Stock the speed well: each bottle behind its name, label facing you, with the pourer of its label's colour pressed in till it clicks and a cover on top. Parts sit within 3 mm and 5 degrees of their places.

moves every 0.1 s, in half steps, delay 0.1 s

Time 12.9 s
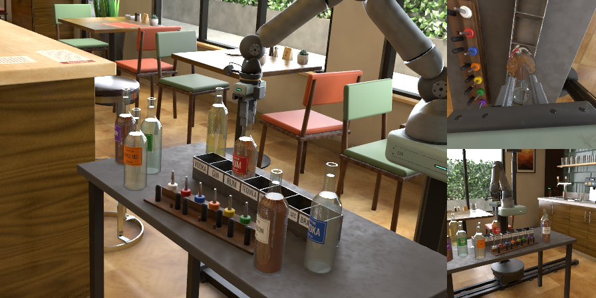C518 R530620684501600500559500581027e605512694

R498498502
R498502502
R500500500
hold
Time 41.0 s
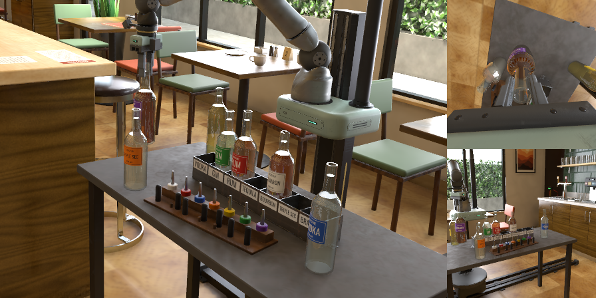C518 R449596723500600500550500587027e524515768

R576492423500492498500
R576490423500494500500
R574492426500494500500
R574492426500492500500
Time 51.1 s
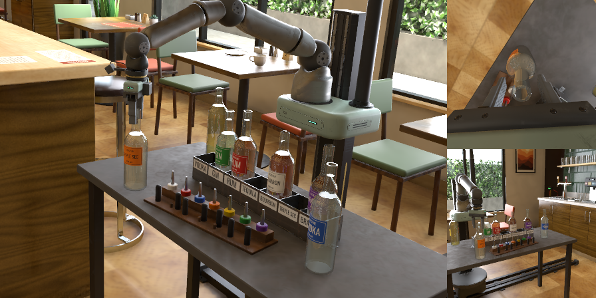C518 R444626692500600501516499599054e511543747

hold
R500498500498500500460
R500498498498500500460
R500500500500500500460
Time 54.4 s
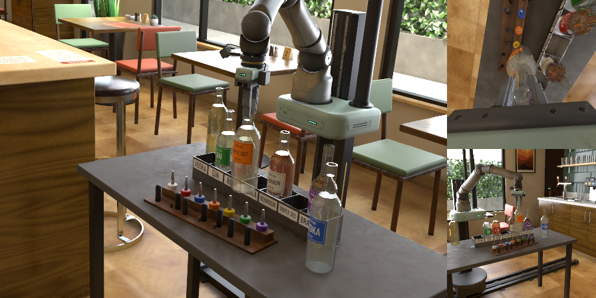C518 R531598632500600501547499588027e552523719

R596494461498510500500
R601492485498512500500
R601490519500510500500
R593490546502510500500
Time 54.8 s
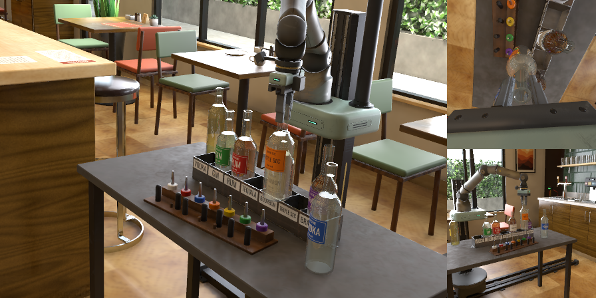C518 R553599625500600499554501584027e561523714

R576492556502508500500
R559496548502506498500
R531506529
R509512509
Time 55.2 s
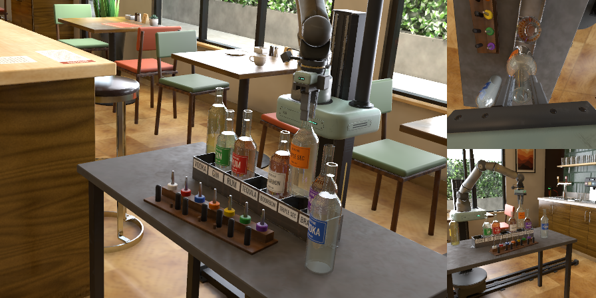C518 R568599636501600500559500581027e568512721

R500508500
hold
R500492502500500500500
hold
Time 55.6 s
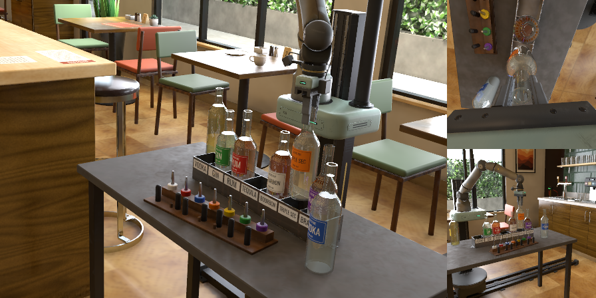C518 R569602636501600500559499581027e569512721

hold
hold
R500490502
R502490502
hold
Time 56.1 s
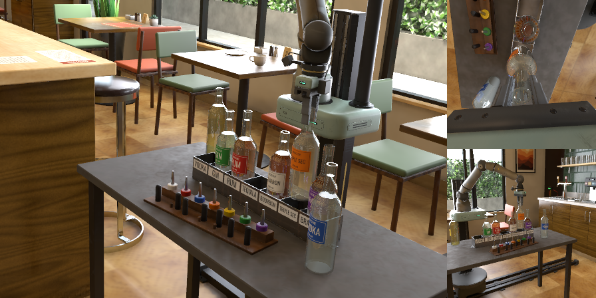C518 R569602636500600500559500581027e569512721

hold
hold
R496500502
R496512504500502502500
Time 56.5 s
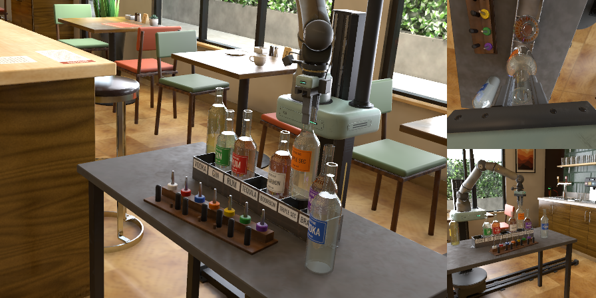C518 R569602636500600500559500581027e569512721

R496528504
R500542500500500500500
R500560500
R498570502
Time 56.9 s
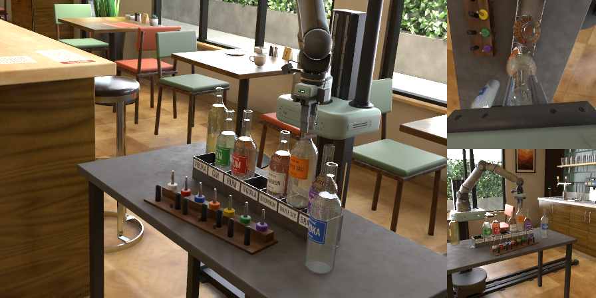C518 R568609636500600500559500581027e568514719

R500556504
R502536502
R500520500
R500512502
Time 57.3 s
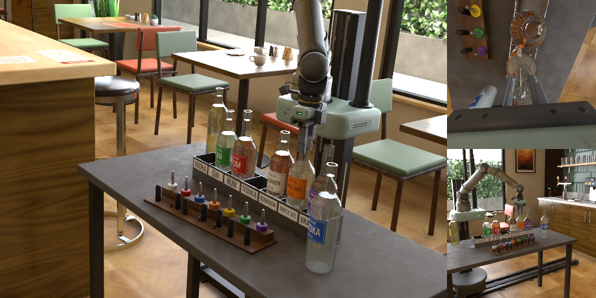C518 R568624636500600500559500581027e567519715

R500502502
hold
hold
R500508502500500500525
R500508502500500500531
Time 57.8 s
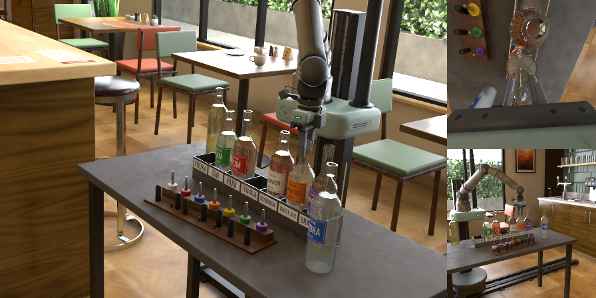C518 R568625636500600500559500581027e567520714

hold
hold
hold
R500498500
R500488500
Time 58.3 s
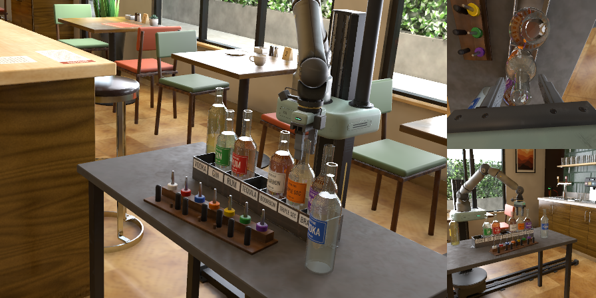C518 R568626636500600500559500581058e567521714

R500472500
R498448500
R492428497500502500500
R465432490500510500500
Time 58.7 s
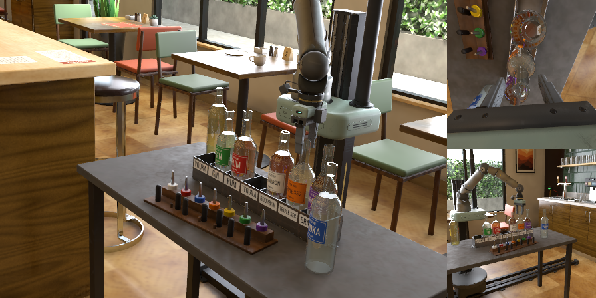C518 R568618636500600500559500580058e567517717

R434448481500518500496
R415466477500522500500
R411474475500524500500
R415478475500524500500
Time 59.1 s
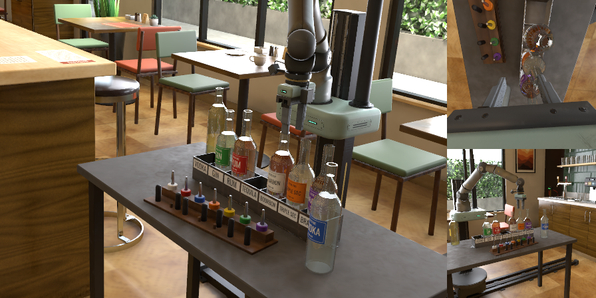C518 R555608633500600500568500573054e564518718

R421482478500522500500
R444486484500516500500
R465492490500510500500
R485498496
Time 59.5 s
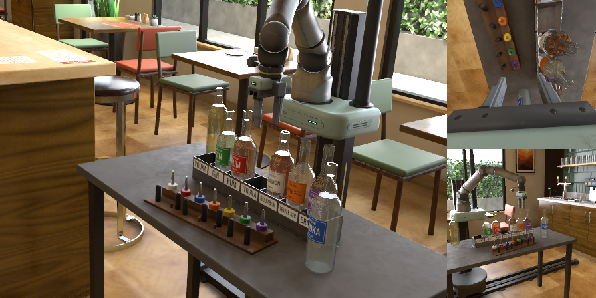C518 R538603628500600500580500560054e558525714

R496500498
hold
hold
hold
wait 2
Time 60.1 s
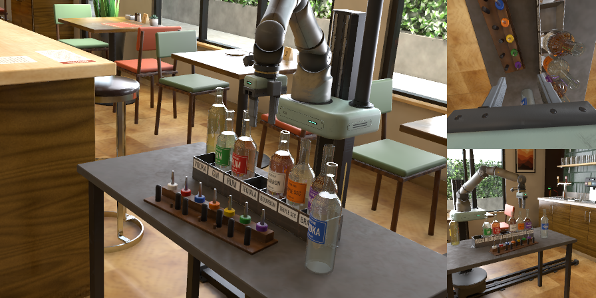C518 R537603628500600500580500560054e558525714

R500500498
hold
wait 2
B500504500
B500513500
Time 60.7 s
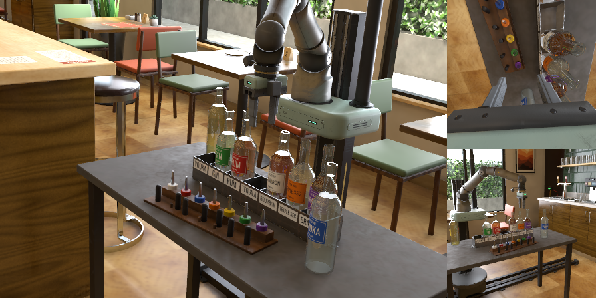C518 R537603627500600500580500560054e558526713

B500526500
B500539501
B500549501
B500556501
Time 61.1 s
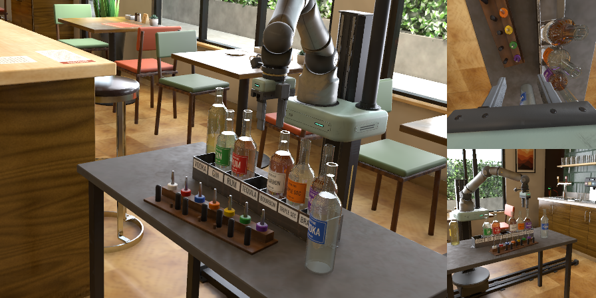C518 R544603619500600500580500560054e564526705

B500559500
B500559500
R500500500 B500555501
B500547501
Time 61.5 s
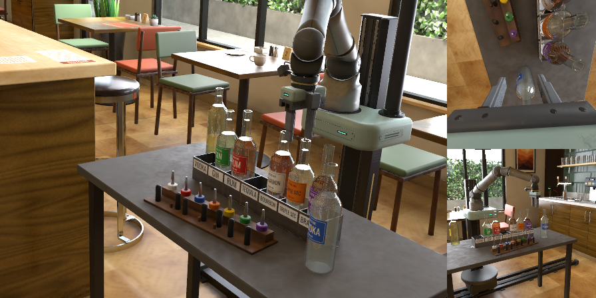C518 R560603599500600500580500560054e581526685

B500537500
B500525500
B500512500
hold
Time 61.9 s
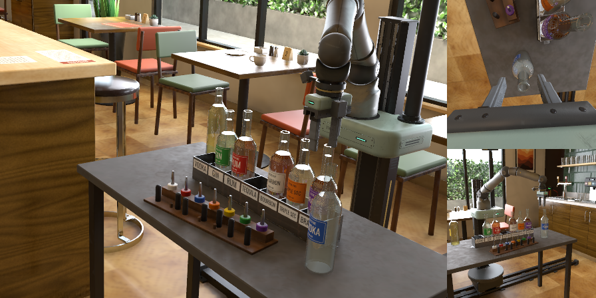C518 R572603585500600500580500560054e592526671

hold
hold
hold
hold
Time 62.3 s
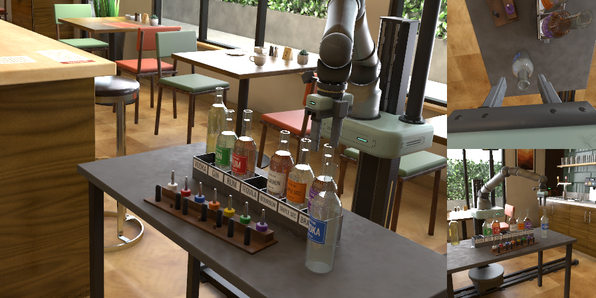C518 R572603585500600500580500560054e592526671

R504510496
R507524491
R512542485
R516554480
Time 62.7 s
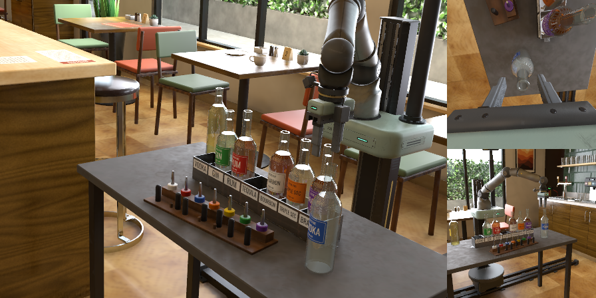C518 R573607583500600500580500560054e592527670

R516558480
R514552484
R509540491
R504528496
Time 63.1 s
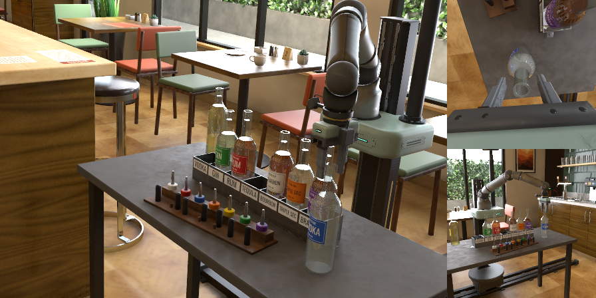C518 R576619579500600500580500560054e593534665

R502514500
R500504500
hold
R500500500500500500460
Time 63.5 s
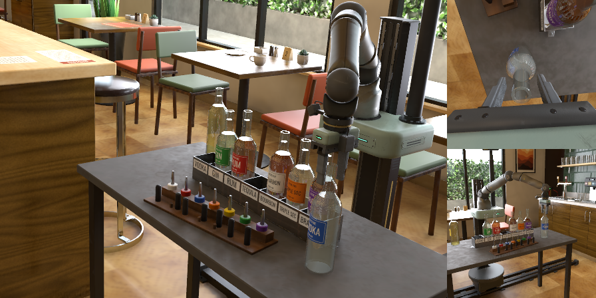C518 R576622579500600500580500560054e593535664

R500500500500500500460
R500500500500500500460
R500500500500500500474
hold
hold
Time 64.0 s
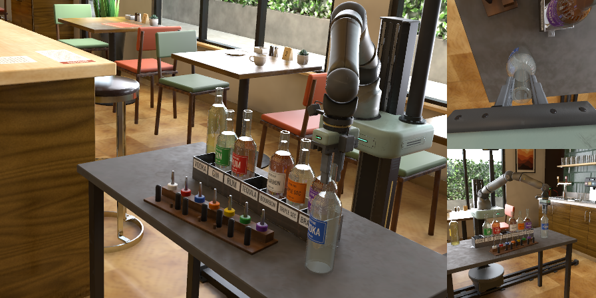C518 R576622579500600500580500560027e593535664

hold
hold
R498500502
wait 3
R498488500
R498470500
R498438502
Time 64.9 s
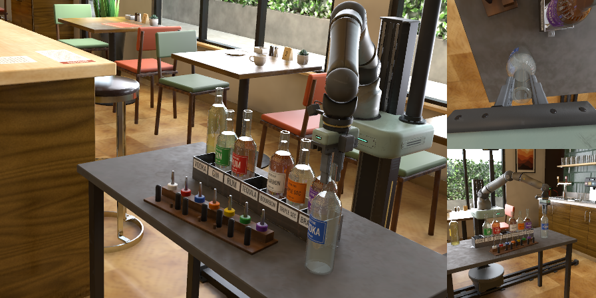C518 R576621579500600500580500560027e593535664

R497410506
R484394522
R468398540498498500500
R452420559498496502500
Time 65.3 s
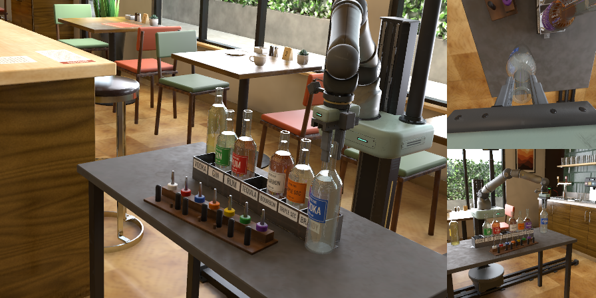C518 R575606582501600500580499560027e593528668

R444446574500496502500
R437468583500496500500
R435482585500494500500
R433490588500494500500
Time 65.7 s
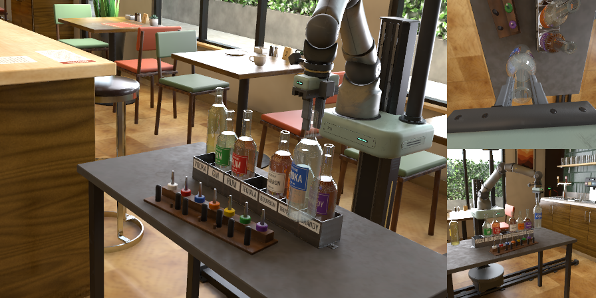C518 R561594599501600499578500563027e588513685

R433490590502494500500
R435492587502496500500
R435492587502496502500
R435492585500494502500
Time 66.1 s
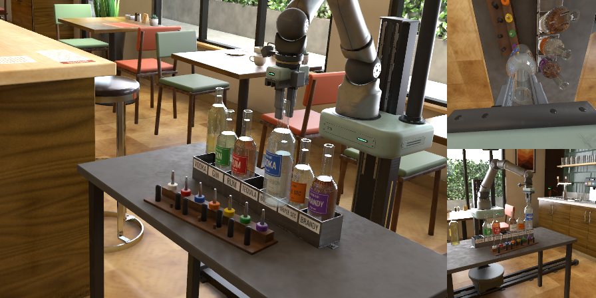C518 R547594617501600500575500566027e584508695

R435492587500494500500
R435492587500496500500
R435492587502496500500
R433492586502494500500
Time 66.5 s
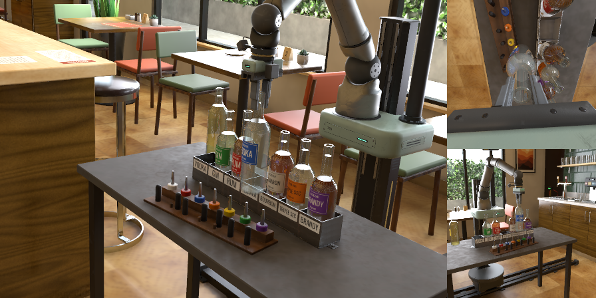C518 R531594639500600500572500569027e581503708

R433492588500494500500
R435492587500496502500
R435492587500496502500
R435492587500496500500
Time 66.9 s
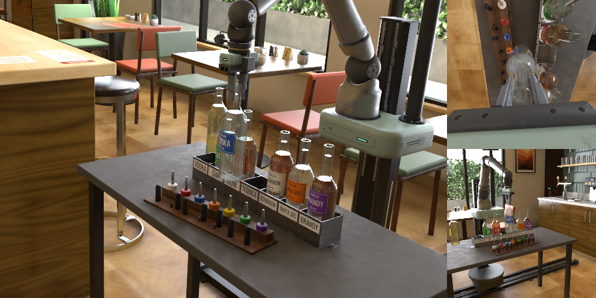C518 R516593658500600500569500572027e577502717

R435492587500496500500
R435492587502494502500
R435494585502494502500
R435494585500496500500
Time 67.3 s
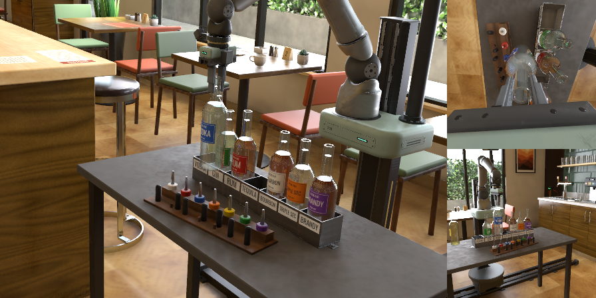C518 R503593675500600500566500575027e573503723

R439492589500496500500
R456492595500494500500
R481492601500494502500
R524492594500494500500
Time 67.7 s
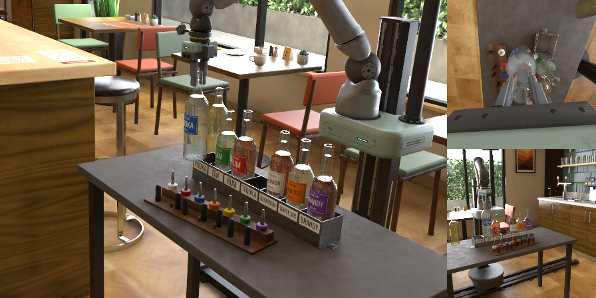C518 R489594698500600500563500578027e569504733

R559492580500494500500
R571492561500494498500
R559494548
R535506526
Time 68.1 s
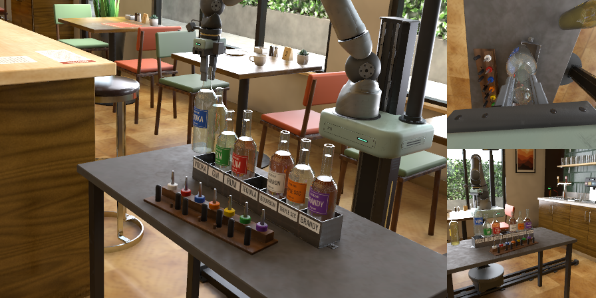C518 R501594715499600499559501581027e581497739

R511514509
R500510500
hold
hold
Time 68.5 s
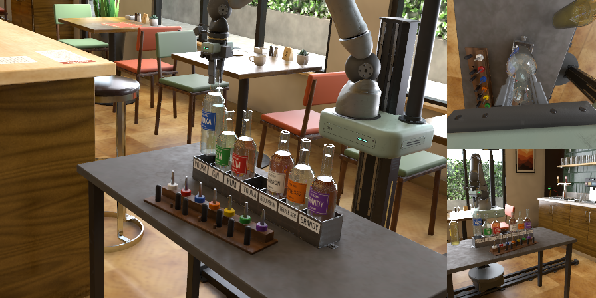C518 R503597717500600500559500581027e581497740

hold
R502500500
R504512500500498500500
R504528500
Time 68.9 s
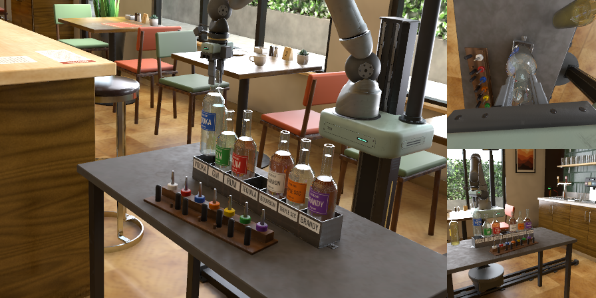C518 R504598717499600500559501580027e581497740

R502544500
R500560500
R502568500
R502556500
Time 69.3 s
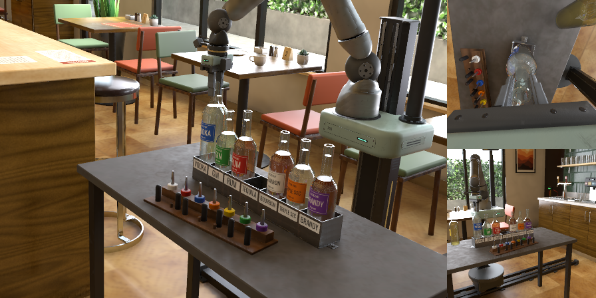C518 R504609717499600500559501581027e576499739

R502534500
R502520500
R502512500
hold
